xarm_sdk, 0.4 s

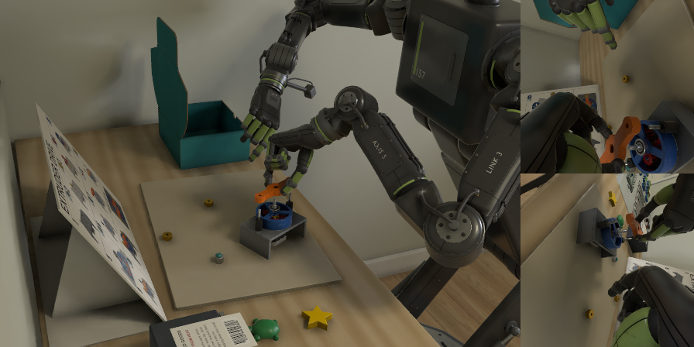R 426 -193 920, 54 -6 -84, 11 99 0, 57, tips 15 -2 124, 15 96 126, 6 43 74, -10 40 66, -21 39 59. L 436 22 940, 45 24 -86, -46 89 1, 15, tips 16 -27 124, 16 -69 125, 6 -45 63, -10 -43 56, -22 -42 51. Base. Camera 826 994 1529, -30 -83 -48, -95 32 5
right.set_servo_cartesian([425.7, -192.7, 920.2, 179.9, 32.7, 173.7])
right.set_gripper_position(505)
right.move_thumb(15.1, -2.5, 124.4)
right.move_index(15.3, 95.7, 125.7)
right.move_middle(6.1, 43.3, 74.1)
right.move_ring(-9.9, 40.4, 66.0)
right.move_little(-21.4, 39.4, 59.3)
left.set_servo_cartesian([436.0, 21.9, 939.8, 179.6, 30.8, -152.8])
left.set_gripper_position(136)
left.move_thumb(16.3, -26.5, 124.0)
left.move_index(15.9, -68.5, 125.1)
left.move_middle(6.2, -45.3, 62.8)
left.move_ring(-10.5, -43.4, 55.6)
left.move_little(-22.1, -41.9, 50.7)
base.move(0.0, 0.0, 0.0)

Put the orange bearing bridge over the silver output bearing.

right.set_servo_cartesian([425.8, -192.2, 920.3, 180.0, 32.7, 173.7])
right.set_gripper_position(503)
right.move_thumb(15.1, -2.4, 124.4)
right.move_middle(6.1, 43.4, 73.8)
right.move_ring(-9.9, 40.4, 66.1)
right.move_little(-20.7, 39.6, 59.4)
left.set_servo_cartesian([435.9, 21.5, 933.9, 179.6, 30.7, -152.5])
left.set_gripper_position(3)
left.move_thumb(18.2, -46.5, 118.1)
left.move_index(18.4, -49.5, 119.8)
left.move_middle(6.3, -44.5, 62.6)
left.move_ring(-10.2, -42.9, 55.8)
left.move_little(-21.5, -41.2, 50.9)
